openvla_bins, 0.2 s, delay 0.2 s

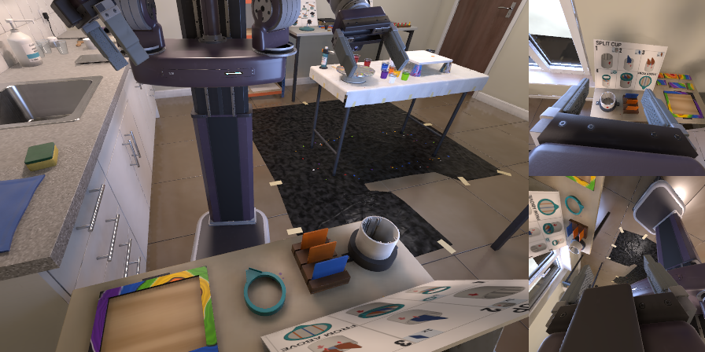R -257 -220 489, 40 69 61, -71 -19 68, 94. L 215 -215 500, 21 92 -33, -98 17 -13, 94. Base. Camera 567, 1 -78 -63

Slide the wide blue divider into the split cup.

128 129 127 128 128 128 255 128 129 127 128 128 128 255 159 139 111
